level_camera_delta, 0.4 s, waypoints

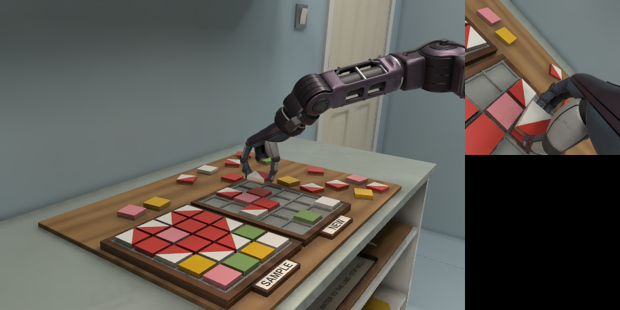R 68 286 868, 0 100 0, -87 0 49, 36, tips 13 14 105, 20 62 105, 6 62 105, -8 35 48, -18 34 44. Base. Camera 360, 1 27 96, 100 -4 0

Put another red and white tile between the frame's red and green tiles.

R517506473500445500486t501512498i500494499m500494498r500500500l500500500 B500500500
